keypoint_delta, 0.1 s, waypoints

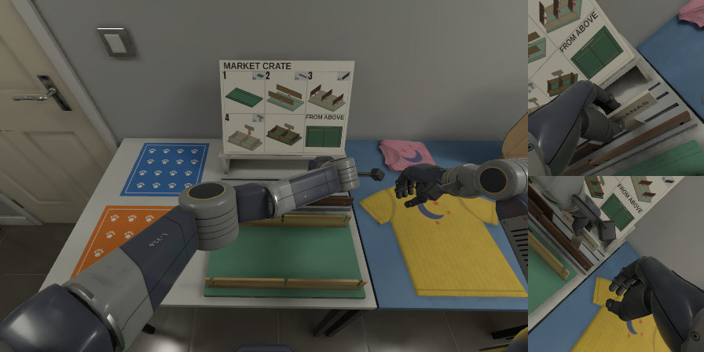R 356 520 362, 0 100 0, -24 0 97, 13, tips 15 33 124, 21 60 125, 4 61 125, -12 62 122, -28 63 109. L 186 614 490, 0 99 10, -1 10 -99, 1, tips 15 -38 124, 24 -55 126, 6 -55 126, -10 -40 60, -21 -39 55. Base. Head 0 50. Camera 727, 0 77 64, 100 0 0

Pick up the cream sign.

R499500499504500497501500505t500500500i500500500m500500500r500500500l500500500 L499468499501499506501499497t501488496i498508497m500507497r500500498l500499497 B500500500 E498498
